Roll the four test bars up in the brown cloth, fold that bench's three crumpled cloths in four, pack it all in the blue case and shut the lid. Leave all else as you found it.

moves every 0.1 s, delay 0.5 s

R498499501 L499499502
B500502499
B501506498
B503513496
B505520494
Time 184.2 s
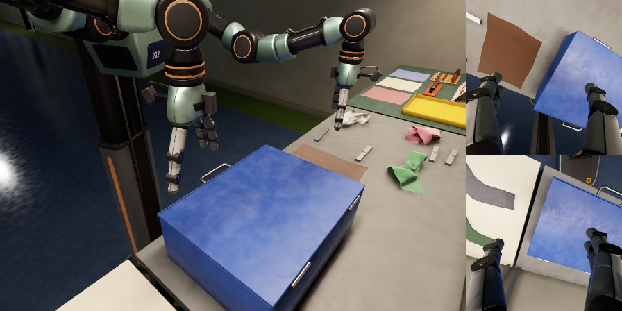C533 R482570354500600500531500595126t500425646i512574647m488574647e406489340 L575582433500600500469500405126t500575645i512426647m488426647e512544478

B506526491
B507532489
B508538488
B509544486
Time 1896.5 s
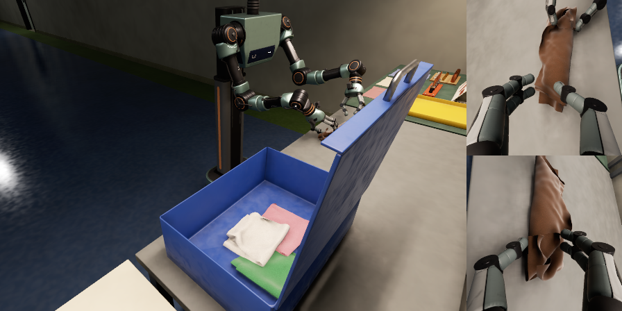C533 R614651544570570510562445444051t500465646i512534647m488533647e515631590 L647640570484578439430534563030t500524646i512476647m488478646e601619657

hold
R499499500
Rt500503500i500497500m500497500
R499498500501500501500t500505500i500495500m500495500
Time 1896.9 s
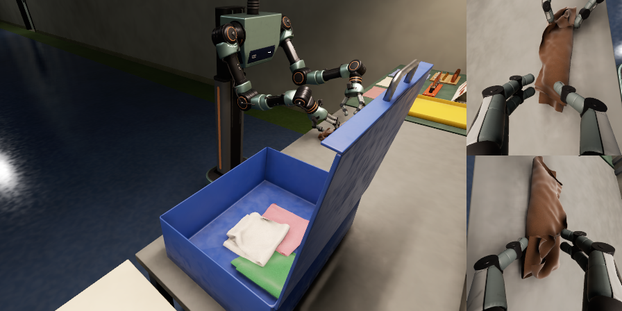C533 R614649544567573512564450442051t500465646i512534647m488533647e517629588 L647640570484578439430534563030t500524646i512476647m488478646e601619657

R499497501501500502500t500505500i500495500m500495500
R499497501501501502500t500506500i500495500m500495500
R499498502501501502500t500506500i500495500m500495500
R499497502501500503500t500506500i500495500m500495500
R499497501501500503500t500506500i500495500m500495500
R499497500501501503500t500506500i500495500m500495500
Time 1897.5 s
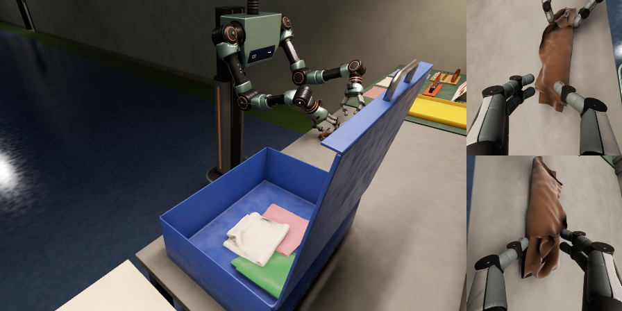C533 R614649544567573512565451442045t500468646i512531647m488531647e518629587 L647640570484578439430534563030t500524646i512476647m488478646e601619657

R500497500501501503500t500506500i500495500m500495500
R500497500501500503500t500506500i500495500m500495500
R500497500501500503500t500506500i500495500m500495500
R499498499501501503500t500506500i500495500m500495500
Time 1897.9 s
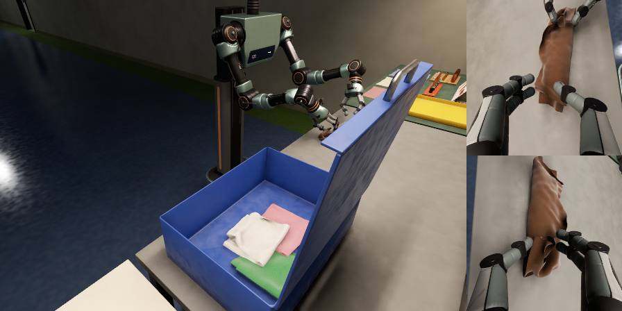C533 R614648544564576513566454441033t500475646i512525647m488525647e520628587 L647640570484578439430534563030t500524646i512476647m488478646e601619657

R500499499501501503500t500506500i500495500m500495500
R500499499501500502500t500506500i500495500m500495500
R501498499501500502500t500506500i500495500m500495500
R500498498501501503500t500506500i500495500m500495500
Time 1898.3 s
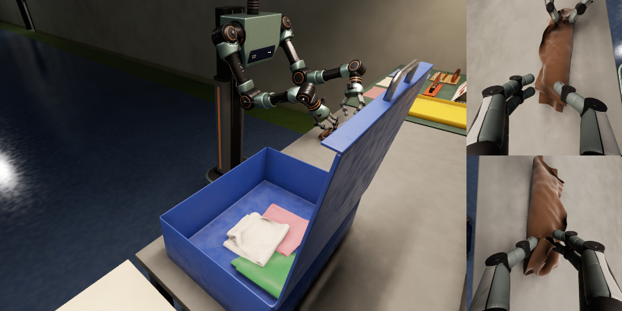C533 R614648544561578514568458439020t500482646i512520647m488519647e522627586 L647640570484578439430534563030t500524646i512476647m488478646e601619657

R501499499501501503500t500506500i500495500m500495500
R500500499501500503500t500506500i500495500m500495500
R500499499501500503500t500505500i500494500m500494500
R501499498501500503500i500494500m500494500
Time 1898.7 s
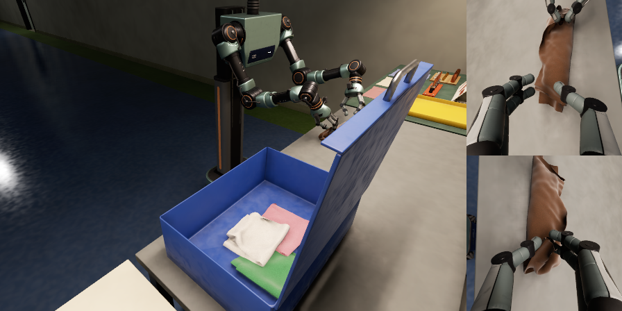C533 R614647543558580515569462438008t500489646i512514647m488514647e523626584 L647640570484578439430534563030t500524646i512476647m488478646e601619657

R501499498501501503500t500503499i500493499m500493499
R501499499i500492499m500492499
Rt500509496i500494497m500493497
Rt500515492i500490494m500488494
